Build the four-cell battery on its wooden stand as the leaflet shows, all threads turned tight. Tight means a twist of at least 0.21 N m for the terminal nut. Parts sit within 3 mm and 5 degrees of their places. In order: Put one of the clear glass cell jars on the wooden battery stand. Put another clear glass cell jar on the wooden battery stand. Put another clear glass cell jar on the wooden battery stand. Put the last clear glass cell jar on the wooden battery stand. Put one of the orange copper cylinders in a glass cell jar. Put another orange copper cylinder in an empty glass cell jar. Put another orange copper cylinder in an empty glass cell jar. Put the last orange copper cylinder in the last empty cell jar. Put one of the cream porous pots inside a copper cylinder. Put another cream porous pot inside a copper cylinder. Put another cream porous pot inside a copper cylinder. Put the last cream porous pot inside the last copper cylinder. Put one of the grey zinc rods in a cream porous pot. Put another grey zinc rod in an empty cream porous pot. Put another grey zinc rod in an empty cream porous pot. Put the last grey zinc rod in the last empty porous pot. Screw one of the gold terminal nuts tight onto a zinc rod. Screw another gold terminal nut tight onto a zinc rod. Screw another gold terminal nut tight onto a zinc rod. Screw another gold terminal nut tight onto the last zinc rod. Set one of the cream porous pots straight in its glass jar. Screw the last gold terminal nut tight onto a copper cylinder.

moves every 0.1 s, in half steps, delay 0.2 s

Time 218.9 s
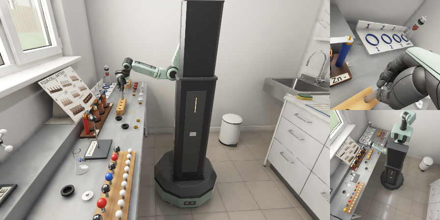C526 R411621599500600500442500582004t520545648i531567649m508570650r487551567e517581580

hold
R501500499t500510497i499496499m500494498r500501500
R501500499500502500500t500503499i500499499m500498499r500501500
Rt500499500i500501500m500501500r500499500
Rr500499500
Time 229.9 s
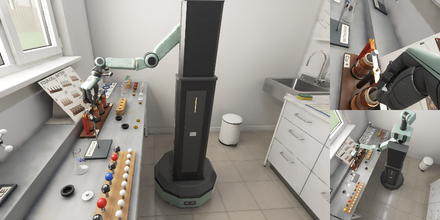C526 R381616520497600500451499413005t520543648i530566650m508569650r486551567e477555566

hold
hold
R500500500t500507498i499497499m500495498
R500502500500502500500t500501500i500499500m500499500
Rt500499500i500501500m500501500
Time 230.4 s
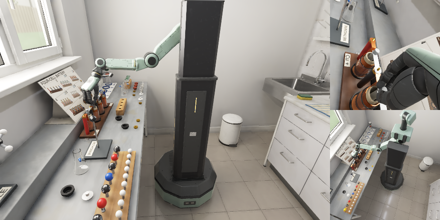C526 R381616520497600500451499413005t520543648i530566650m508569650r486551567e477554566

hold
Rt500499500i500501500m500501500
Ri500501500m500501500
Rt500495500i500506500m500506500r500500501
Rt500492500i500512500m500507499r500498506
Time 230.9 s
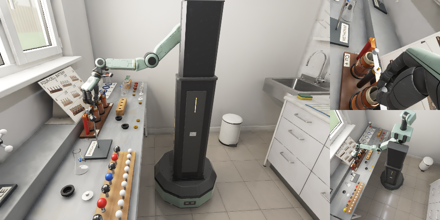C526 R381616520497600500450499413009t519541648i531568650m508571651r486551567e477555566

Rt500492500i500508500m500505499r501497508
R500500500t500493501i500503500m500501500r501497508
R503490503t500499500i500499500r500499506
R506478506t500503500r500500504
